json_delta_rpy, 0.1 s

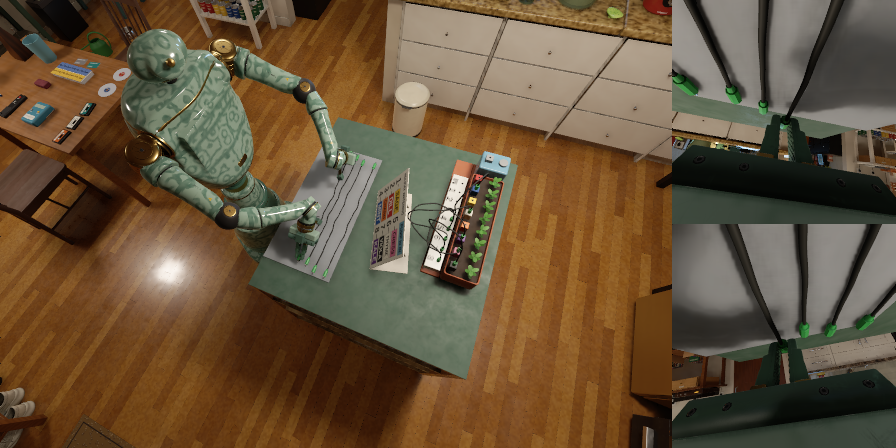R 513 -257 921, 0 -70 -72, 100 1 0, 12. L 513 272 921, 0 71 -71, -100 0 1, 12. Base. Camera 903 -537 2093, -24 36 -90, 91 39 -9

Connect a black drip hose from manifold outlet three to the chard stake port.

{"right": {"position": {"x": 0.5, "y": 4.7, "z": 18.8}, "rotation": {"roll": 0.8, "pitch": -0.2, "yaw": -0.4}, "grip": 0.00}, "left": {"position": {"x": 0.3, "y": -1.2, "z": 19.0}, "rotation": {"roll": -0.9, "pitch": -0.4, "yaw": 0.4}, "grip": 0.00}}
